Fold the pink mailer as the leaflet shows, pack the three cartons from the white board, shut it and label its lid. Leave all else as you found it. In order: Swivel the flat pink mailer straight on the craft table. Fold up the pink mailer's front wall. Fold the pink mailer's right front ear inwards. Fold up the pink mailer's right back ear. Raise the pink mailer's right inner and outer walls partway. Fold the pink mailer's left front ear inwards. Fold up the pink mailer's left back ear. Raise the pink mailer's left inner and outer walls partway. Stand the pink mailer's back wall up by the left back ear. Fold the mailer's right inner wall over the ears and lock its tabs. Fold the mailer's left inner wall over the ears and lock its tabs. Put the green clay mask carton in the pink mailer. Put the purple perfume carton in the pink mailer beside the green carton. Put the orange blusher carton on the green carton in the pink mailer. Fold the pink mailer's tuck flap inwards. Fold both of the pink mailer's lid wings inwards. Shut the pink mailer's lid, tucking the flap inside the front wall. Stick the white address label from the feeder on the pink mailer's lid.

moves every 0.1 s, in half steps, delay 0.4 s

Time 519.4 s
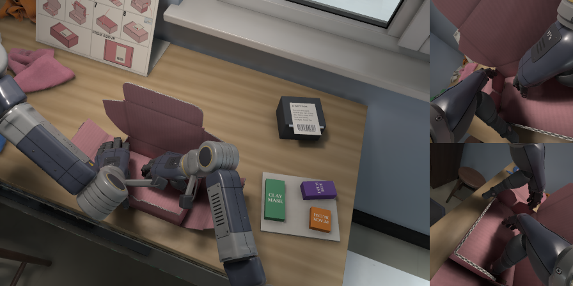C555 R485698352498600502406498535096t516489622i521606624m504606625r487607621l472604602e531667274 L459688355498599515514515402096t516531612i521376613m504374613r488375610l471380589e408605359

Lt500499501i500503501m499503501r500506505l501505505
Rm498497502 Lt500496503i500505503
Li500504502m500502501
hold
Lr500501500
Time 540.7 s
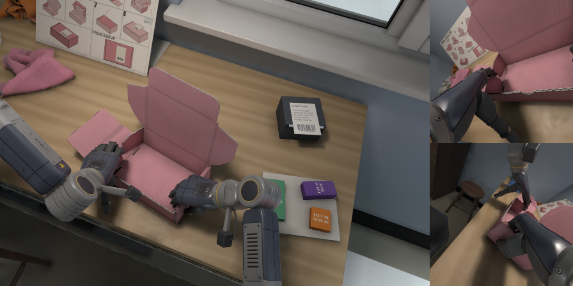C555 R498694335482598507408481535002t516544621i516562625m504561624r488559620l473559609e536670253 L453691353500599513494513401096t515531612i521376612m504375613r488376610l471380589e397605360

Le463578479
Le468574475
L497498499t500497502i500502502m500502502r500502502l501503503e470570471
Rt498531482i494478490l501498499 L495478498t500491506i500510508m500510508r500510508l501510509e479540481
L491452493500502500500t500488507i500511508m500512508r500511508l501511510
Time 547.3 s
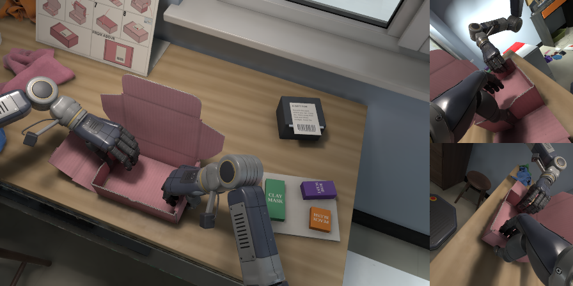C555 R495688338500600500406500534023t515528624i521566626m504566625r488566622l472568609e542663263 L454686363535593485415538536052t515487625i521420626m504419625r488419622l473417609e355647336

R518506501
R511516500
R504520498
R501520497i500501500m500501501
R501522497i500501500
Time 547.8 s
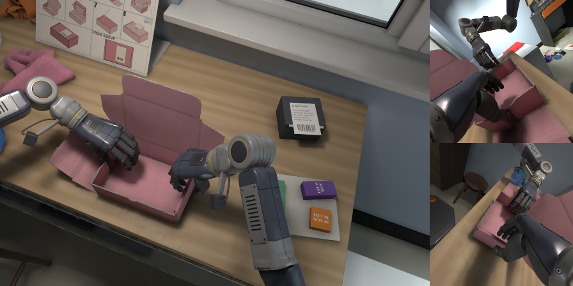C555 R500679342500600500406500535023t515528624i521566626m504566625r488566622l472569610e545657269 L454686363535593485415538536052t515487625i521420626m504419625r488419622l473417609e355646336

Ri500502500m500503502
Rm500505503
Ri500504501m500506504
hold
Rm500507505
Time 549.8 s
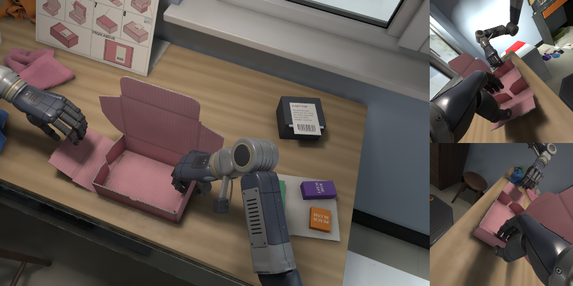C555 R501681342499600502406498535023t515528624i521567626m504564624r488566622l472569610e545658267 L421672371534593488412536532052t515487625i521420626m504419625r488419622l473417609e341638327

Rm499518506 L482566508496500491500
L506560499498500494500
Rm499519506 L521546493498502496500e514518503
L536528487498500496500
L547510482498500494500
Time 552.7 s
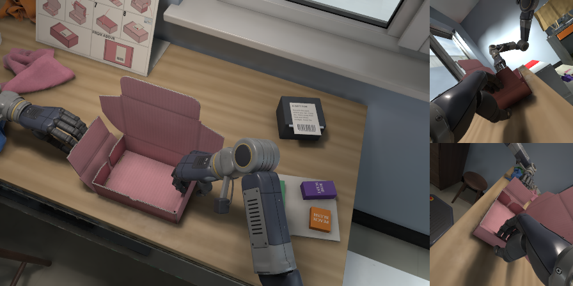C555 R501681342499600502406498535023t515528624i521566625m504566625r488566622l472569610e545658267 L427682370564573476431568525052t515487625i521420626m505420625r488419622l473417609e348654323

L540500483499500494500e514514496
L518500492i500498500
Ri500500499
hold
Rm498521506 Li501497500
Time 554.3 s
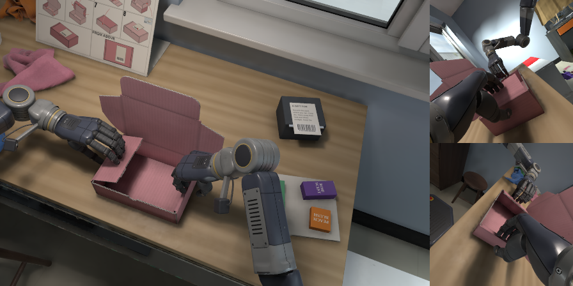C555 R501681342499600502406498535024t515528624i521566626m504566625r488566622l472569610e545658267 L449682362554582480424558528052t515487625i521418625m504421625r488419622l473417609e352654327

hold
L500502500501500502500
L498502501
Rm498520506 Lm500501501
Lt500495500i500505500m500501500r500505500l500505500
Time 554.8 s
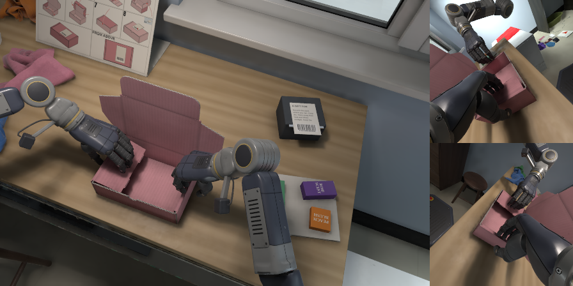C555 R501681342499600502406498535024t515528624i521566626m504567625r488566622l472569610e545658267 L450686361516599494407517534053t515487625i521419625m504419625r488419622l473417609e352636339

L503504501502500504500
L506508499501500508500i500505500m500500499r500505500l500505500
L506510499502500510500t500496500i500499500r500505500l500505500
Rm499519506 L502510499504500509500t500496500r500505500l500505500
L498512501504500509500t500496500r500505500l500505500
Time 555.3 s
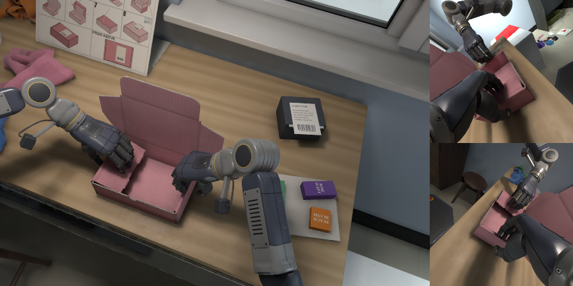C555 R501681342499600502406498535024t515528624i521567625m504567625r488566622l472569610e545658267 L450686361515599495407516534052t515486625i521420625m504418626r488420622l473418609e352636340

L496516502504500509500t500494499i500506500m500502500r500501500l500499500
L496520502502500510500i500506500r500501500
L496520502502500510500
L496520502t500495499i500505499m500503500r500501500l500501500
L496520500502500506500t500495499m500503500l500502500e503496503
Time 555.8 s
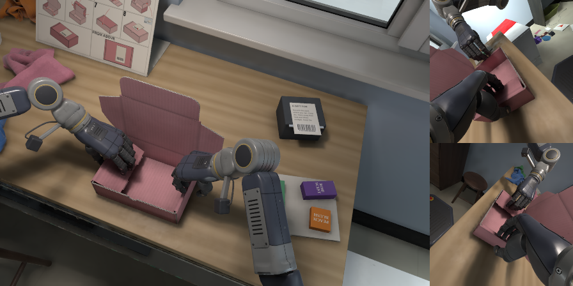C555 R501681342499600502406498535024t515528624i521567625m504567625r488566622l472569610e545658267 L450688361507600498406508534045t515480625i521421625m504418625r488426622l473427609e354633343

L496520500e504494505
L496516502502500504500i500503500m500502500r500501500l500502500e503498503
L496512502t500496500i500504500m500502500
Rm498518506 L496506502t500496500
L494502502498500496500t500494499i500505500m500502500r500501500l500502500
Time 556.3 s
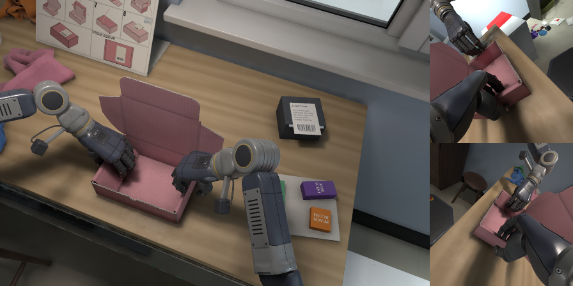C555 R501681342499600502406498535024t515528624i521567625m504567625r488566622l472569610e545658267 L449693362500600500406500534035t515475624i521427625m504422625r488428622l472426609e356632344

L494500502497500493500t500493499i500506500m500503500l500502500
L494498502497500493500t501493498i500507499m500504499r500502500l500503500
L494498502496500491500t501492498i500509498m500504499l500503500
L494498502495500489500t501492498i500511498m500504500l500503500
L494496502495500489500t501491498i499511497m500503500r500502499
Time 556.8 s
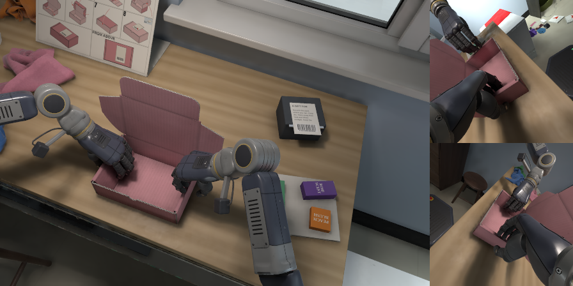C555 R501681342499600502406498535024t515528624i521567625m504567625r488566622l472569610e545658267 L448695362500600500406500534028t515471623i521429625m504425625r488429622l472428609e355632344

Rm499518506 L494494502494500485500t501490497i499512497
L494496502496500484500t501488497i499513497m500504499l500502500
L496498502497500488500t501487496i500513497
L496498502498500494500t501487496i500514496m500504499
Lt501485495i500516495m500505498r500502500l501502500
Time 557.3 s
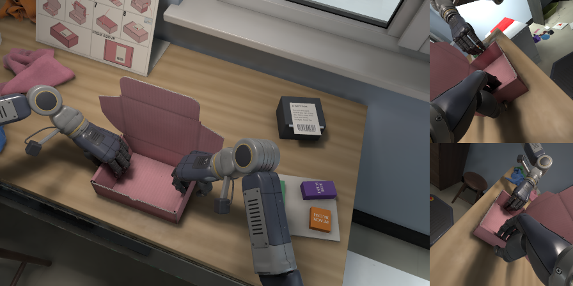C555 R501681342499600502406498535024t515528624i521567625m504567625r488566622l472569610e545658267 L447695362509600496407510534022t516467623i521431626m504430625r488430621l472432609e353637340

hold
Rm499517506 Lt502483494i499517495m500506498
hold
L500498500502500504500t502481493i499518495r500503499l500502500
L504502498507500517500e509466527
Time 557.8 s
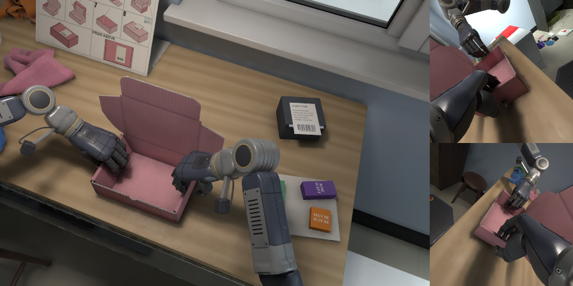C555 R501681342499600502406498535024t515528624i521567625m504567625r488566622l472569610e545658267 L447694362518598493408519534019t515466623i521432626m504431625r488431621l472433609e351641336

L508504499509500527500t502479492i499519494m501506498
L506502499506500519500t502476491i499519494r500502500l500502500
L500502500502500504500t503474490l500502499
L496502502496500491500t503472488m500505499
L494500502494500485500i499519493r500502500l500501500
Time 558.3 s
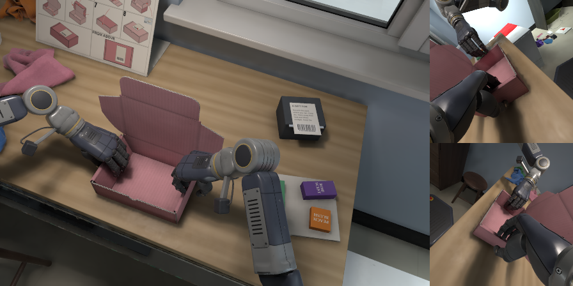C555 R501681342499600502406498535024t515528624i521567625m504567625r488566622l472569610e545658267 L447695362512599496407513534019t516466623i521433626m504432624r488432621l473435609e352638339

L494498502496500484500t503470487i499521493m500507499
L494496502496500484500i499522492m500508498
L496496502495500489500t503470487i499522492r500503499l501503499
Rm499517506 L500498500t503470486i498522492m500507498r500504499l501504499
hold
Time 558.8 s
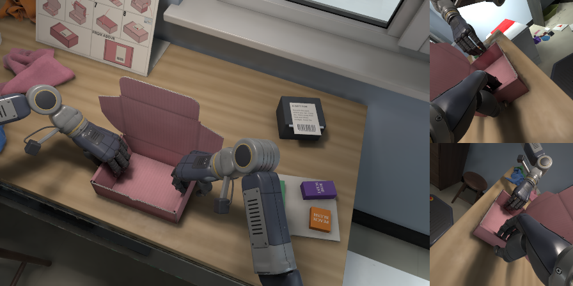C555 R501681342499600502406498535024t515528624i521567625m504567625r488566622l472569610e545658267 L447695362511599496407512534018t516466624i521434626m504433624r488433621l472436609e353638339

Lt503471485i498519492m500505498
Lt504471485i500518493m500505498r500502500l500503500
Lt504470484i500519492m500506498r500502500
L507498497501500502500t503478490i500513495m500504499r500501500l500502500
L509500496505500513500t501493498i499504499m500501500r500499500l500500499e508472523
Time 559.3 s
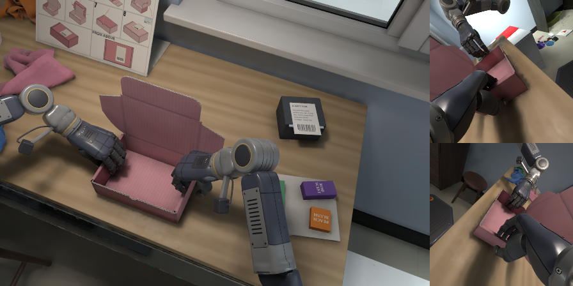C555 R501681342499600502406498535023t515528624i521567625m504565625r488566622l472569610e545658267 L446694363518598493408519534004t516460622i520442624m504440623r488437620l473438609e351641336

L514500496510500524500t500501500i500499500m500498500r500498500l500498500
L514500496508500523500t500502500i500497500m500497500r500496500l500497500
L512496497506500515500t500502499i500496500m500495500r500495500l500495500
Rm498518506 L506480498504500509500i500497500m500498500r500498500
L502460499502500506500m500501500r500501500
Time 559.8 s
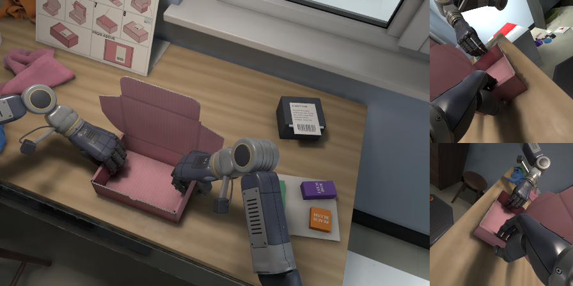C555 R501681342499600502406498535023t515528624i521567625m504566625r488566622l472569610e545658267 L446695363511599496407512535005t515462623i519442624m504441623r488439620l473439609e352639338

L500440500t500497499m500502500e495464509
L496432502m500501500e492462506
L488446503t500496499e489470500
Rm499517506 L483470505
L483492507t500504501i501498500m500498501r500498501l500498500
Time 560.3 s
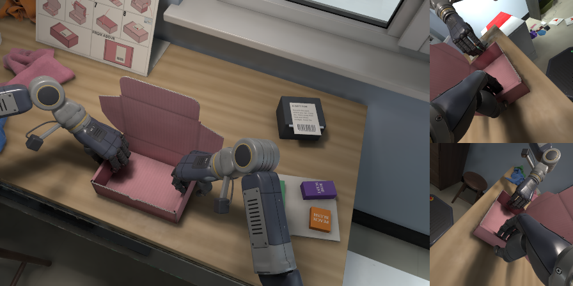C555 R501681342499600502406498535024t515528624i521567625m504566625r488566622l472569610e545658267 L447689363500600500406500535014t515467623i519438624m504438623r488436620l473434609e354630344

L487508505t500507502i501497501m500497502
L494518502t500508502i501496501m500496502r500497501
R499516498m499517506 L498520501
R499498498 L498520501t500503500
R501474497 L498524501i501497501m500496502
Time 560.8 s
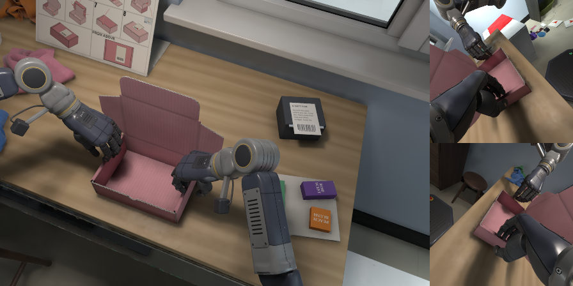C555 R501681342499600502406498535024t515528624i521567625m504567625r488566622l472569610e545658267 L444679364500600500406500535013t515465623i520437624m504437623r488436621l473433609e351624343

R509442496m500505501e522466517 L496522502t500501500
R517426493m501489497 Li501495502m500494503
R513452495m501486496 Li501494502m499493504
R504484498m501488496 Li501493502m499492504
Rt500500501m500494497 Li501492502m499491504
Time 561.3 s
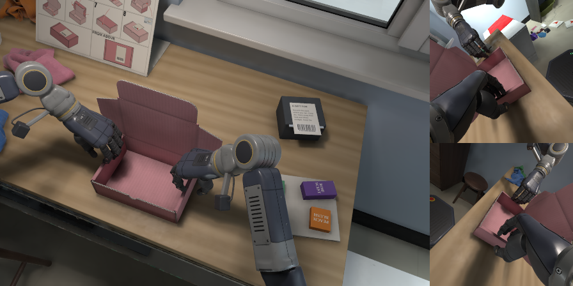C555 R502676342500600500406500535032t515528624i521567625m503583631r488566622l472569610e545657268 L444681364502600500406502535019t515472624i521438624m504438623r488433621l473432609e351626343

Lm499491505
Li501492503m499490505
Li501492502
Li501491502m499490505
R503502501 Li501491502m499490505
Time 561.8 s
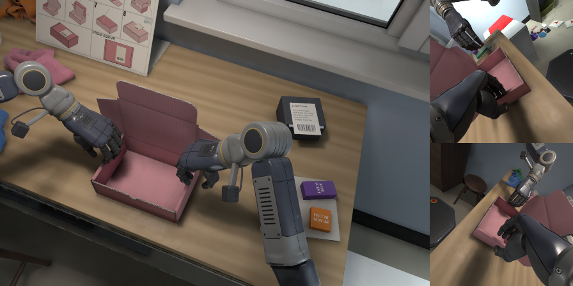C555 R504668341500600500406500535024t515527624i521567625m504567626r488566622l472569610e549651270 L444681364502600500406502535021t515472624i521437624m504437623r488433621l473432609e351627342

Lm499489505
Li500501500m499488506
R498500501 Li499506499
Lm499486507
Rt500498500i500502501 Li499504499
Rt500489501i501513503m500507501r500495497l501498499 Lm499485507
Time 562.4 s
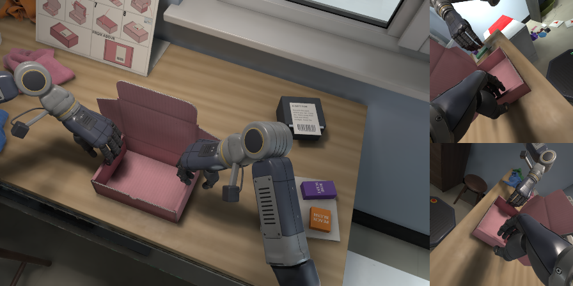C555 R504668341500600500406500535024t515528625i521567625m504567625r488566622l472569610e549651270 L444681364502600500406502535025t515472624i522427627m504437623r488433621l473432609e351627342

Rt500475501i502527502m501521502r501479482l504485493 Lm498484507
Rt500466499i502530500m502533501r502474464l507472477 Lm498483508
Rt501470497i502526497m502532499r502480452l506473460 Li500501499
Ri501515497m502521498r501494464l502486461
Rr500500481l500497473 Li500501500m499482507
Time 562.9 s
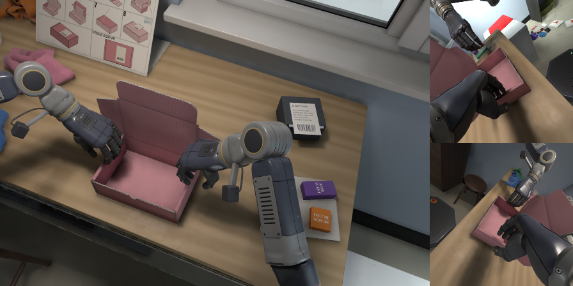C555 R504668341500600500406500535029t515525625i521570626m504568625r488566621l472569609e549651270 L444681364502600500406502535022t515472624i521433626m504437623r488433621l473432609e351627342

Rr500501495l500500491
Rr500500498l501500498
Rr500500498l501500498 Lm499481507
Li500499500
Lm499480507
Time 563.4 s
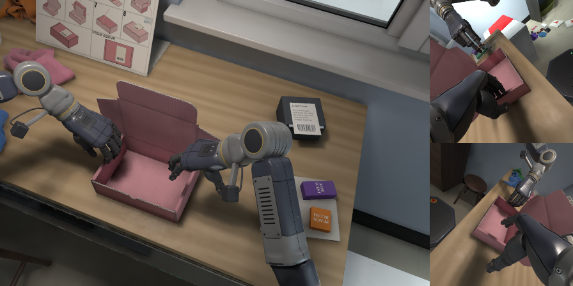C555 R504668341500600500406500535096t515489623i524605625m506606626r490540569l478539564e549651270 L444681364502600500406502535022t515472624i521434625m504437624r488433621l473432609e351626342

hold
hold
Lm498479507
hold
hold
Lm498479507
Lm498478507
hold
hold
hold
Lm498477506
hold
hold
Li500501500
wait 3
Lm499478507
Li501501500
hold
hold
Li500502499
hold
hold
Lm498478507
hold
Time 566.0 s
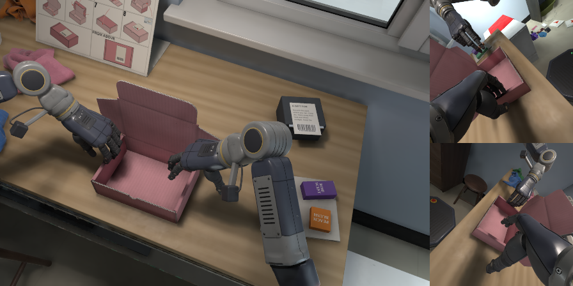C555 R504668341500600500406500535096t515488623i524606624m506606626r490540566l479539560e549651270 L443681364502600500406502535022t515472624i521435625m504435624r488433621l473432609e351626342

Li499500500
hold
Li499499501
R502500499t500504501i500497501m500498500 Li500499501
R533504490500498500500t500515501i500486501m500490499 L497524499496500495500
R576510479502496499500t499517501i500485501m500488500 L496524502490500481500e487544475
R599514473504494500500t499514500i500488500m500488500 L494524502487500471500m498478506e488558466
R603516476506492499500t500506500i500491500m500487500 L496524502487500469500i501499500
R600518486506492498500t500505500i500495500m500490500 L497524499487500471500m498486504
R596520496506490498500i500495500m500495500 L494518501487500471500m501513497
R590524512509486496500t500504500i500499500m500501500e516474502 L494518501489500468500m502519495
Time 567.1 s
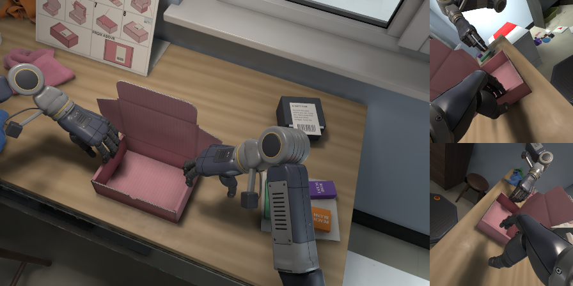C555 R515669338501600501405500533077t515502624i524592625m506596625r490540566l479539560e550652267 L443681364514599496407515534023t515472624i521434626m504434625r488433621l473432609e349631339

R585526527511484495500t500509500i500497500m500498500r500501499l500501498 L496516500489500468500m502516495
R580528535511484495500t500501500i500499500m500498500r500501500l500501500 L497512499491500478500
R574528540512484497500 Li499500500m500504499
R551520528509488496500t500496500r500500501l500500501 Lm500504499
R520508511 Lm500504499
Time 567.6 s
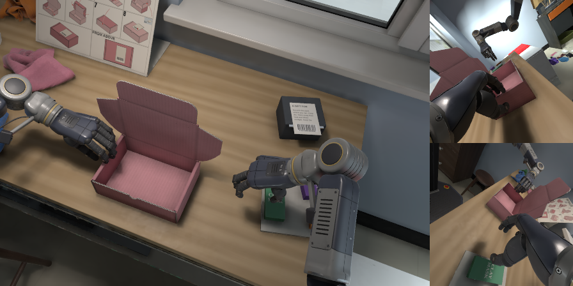C555 R541675338501600509403499523062t515509624i524585625m506587625r490540566l479539560e554649260 L443684365544588484417547530026t515472624i521434625m504429627r488433621l473432609e348647329

Li500500501m500505499
hold
R499500498500500500500 Lm500505499
R499500498
R499504498 Lm500505498
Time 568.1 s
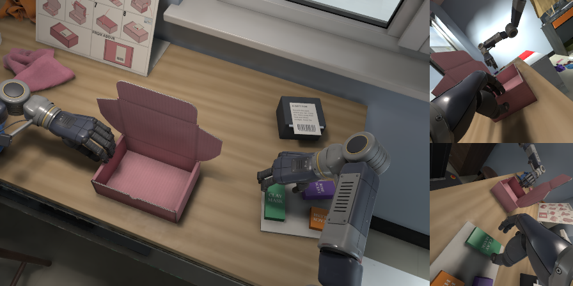C555 R555680345502599516401500513059t515510624i524584625m506584625r490540566l478539560e555643268 L443684365550584481421554529024t515472624i521434625m504432626r488433621l473432609e349652326

R499522498 Li500499500
R499538498
R498542501 Lm501505499
R499542498
R499536498
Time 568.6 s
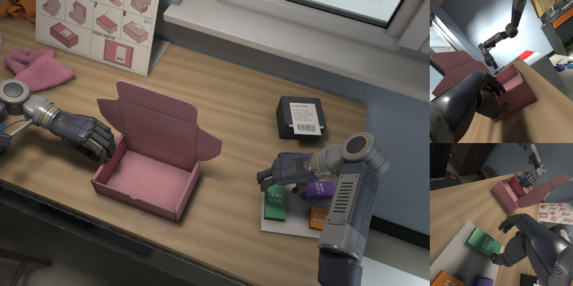C555 R555681345502599516401500513060t515510624i524584625m506584625r490540566l478539560e555643268 L443684365550584481421554529023t515472624i521434626m504433625r488433621l473432609e349652326

R499530498
R499524498
R499516498 Lm500505499
R500508500
Li500499501
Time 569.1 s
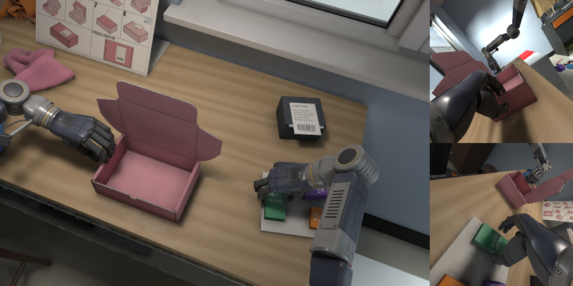C555 R555692345502599516401500513060t515510624i524584625m506584625r490540566l478539560e553647268 L443684365550584481421554529023t515472624i521434625m504434625r488433621l473432609e349652326

hold
R497498499
hold
R499500498t500506500i500495500m500495500
Li500499500
R499502498i500495500m500495500
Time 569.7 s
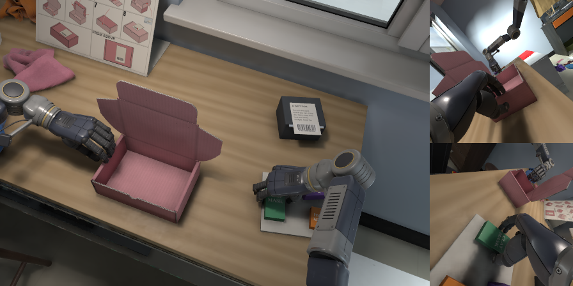C555 R555695345502599516401500513060t515510624i524584625m506584625r490540566l478539560e552648268 L443684365550584482421554529023t515472624i521434626m504434625r488433621l473432609e349652326

Rt500504500i500495500m500495500
R499502498t500504500i500495500m500495500
Rt500499500i500498500m500495500
Rt500503500m500499500
R500498500t501508499i500497499m500498499r500500498l501500498
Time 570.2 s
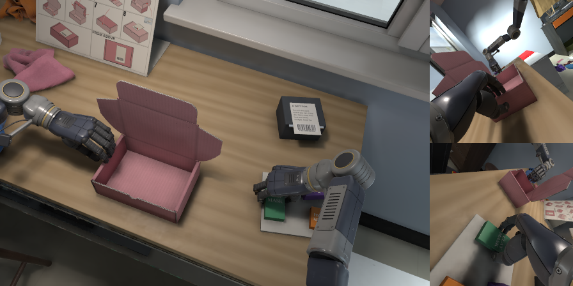C555 R555695345502599516401500513050t515514624i524579625m506580625r490540566l478539560e552648268 L443684365550584481421554529023t515472624i521434626m504434625r488433621l473432609e349652326

R500496500t501513498i499495499m500496498r500500497e504492500 Lm500505498
R499488498l501500497 Li501499499
R499470498t501512499i499494500m500494499r500500497
R497438499i500493499r500500497l501500497
R489416494500502500500t500511499
R462416477500508500500r500500497l500500498 Li500499501m499504500
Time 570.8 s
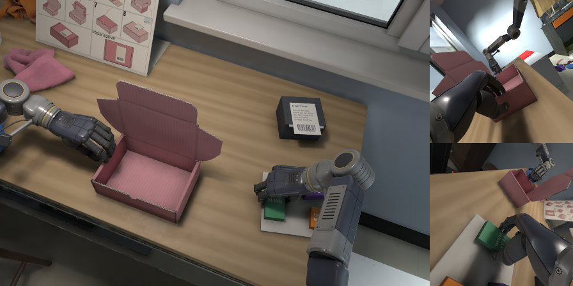C555 R555696345502599516401500513046t515516624i524577625m506577625r490540564l479539559e552648268 L443684365550584482421554529023t515472624i521434625m504434625r488433621l473432609e349652326

R435432465500514500500l500500498e505518455 L497508499
R414458461500518500500e494532450 L497508499501500502500i499500501
R399478467498518501500i499495500r500501497l500501498e484542461
R394488482499514503500e480538483 Li499501500m501505500
R396492501501510502500e479526502 Li500502500e500494504
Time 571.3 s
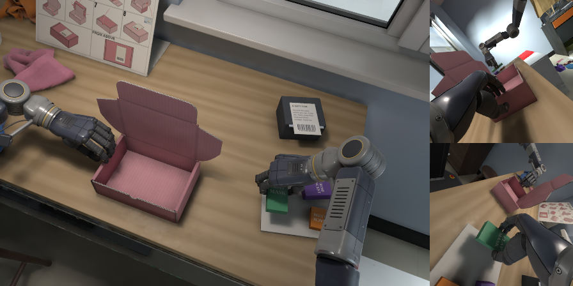C555 R551679343503599516401500515045t515516624i524576625m507577625r490540561l479540555e555646265 L443684365550584481421554529024t515472624i522433625m504434624r488433621l473432609e349652326

R402498515500506500500t501512498r500501499l500501498e481516521 Li500502500
R407500526e484510535 Li500502500
R411502531501502502500e483504542
R412502533i500494499r499501499e482502545 Lm501504499
R412504533500502500500e481498547 Li500502499
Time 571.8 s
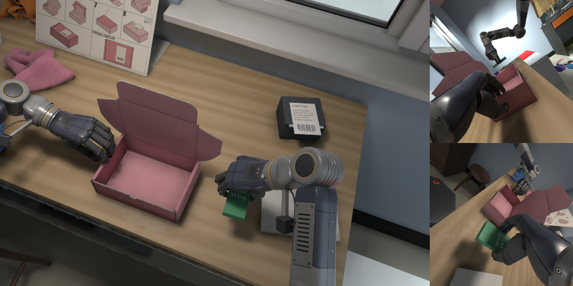C555 R525673337505599515404500529045t515516624i524576626m507577625r490541557l479541552e551655257 L443684365551584482421554529024t515472624i521433626m504434625r488433621l473432609e349651326

R412504533500502500500e480496550
R412502533500502500500 Li500503499
R414502532
R414502532503502501500
R414502532503504501500
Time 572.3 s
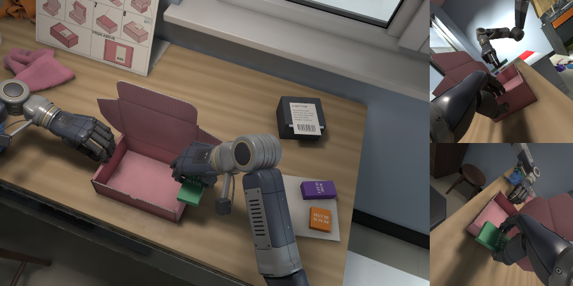C555 R500674346505599515405501532045t515516624i524576626m507577625r490542556l478541551e546656269 L443684365551584482421554529024t515472624i521433626m504434625r488433621l473432609e349651327

R414502532 Lm500504499
R423502528e468484548
R457500516
Lm499504500
hold
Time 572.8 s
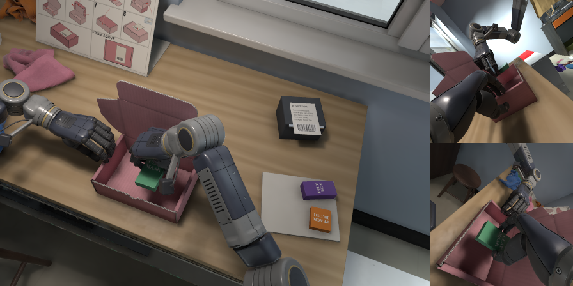C555 R476675355506599515406500534045t515516624i524576626m507577625r490542556l478541551e538654284 L443684365551584482421554529023t515472624i521433625m504434625r488433621l473432609e349651327

Li499503500
hold
hold
Li500504499
Lm501504499
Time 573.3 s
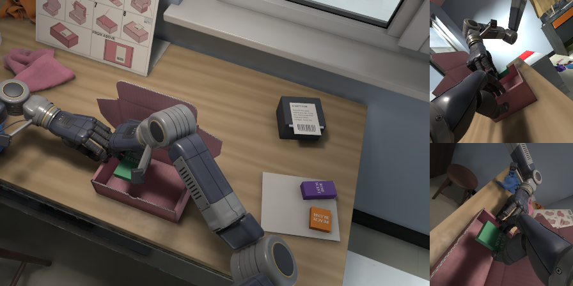C555 R466675360506599515406500534045t515516624i524576626m507577625r490542556l478541551e534652290 L443684365551584482421554529024t515472624i521433625m504434625r488433621l473432609e349651327

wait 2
R499522498500502500500 Li501503499
R499546498
R501558497
R501560497 Lm501503500
R499560498
R497556499
